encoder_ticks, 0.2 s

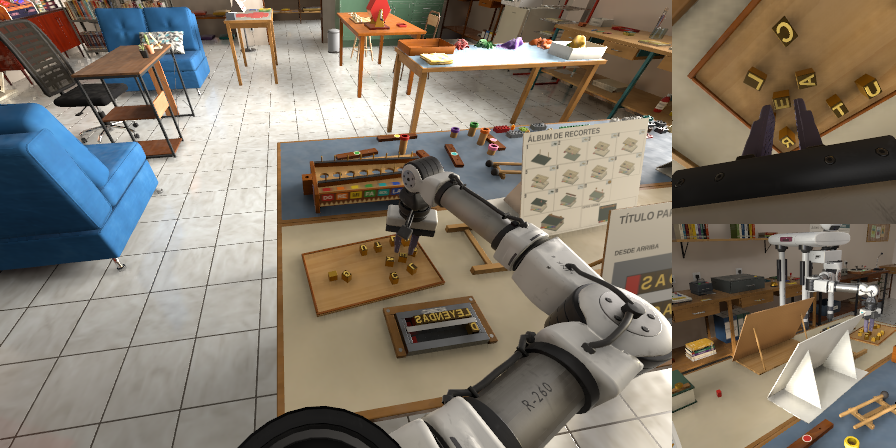R joints 76 90 -91 96 90 -89 38, 712 -254 55, 0 0 -100, 32 95 0, 24. Torso joints 606. Base. Head -8 43. Camera 252 -12 602, 72 -10 -69, -14 -99 0
2914,3068,1016,3136,3067,1033,2482,24,606,0,0,2048,1956,2540

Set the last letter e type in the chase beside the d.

2915,3067,1015,3138,3065,1034,2486,24,605,0,0,2048,1957,2540
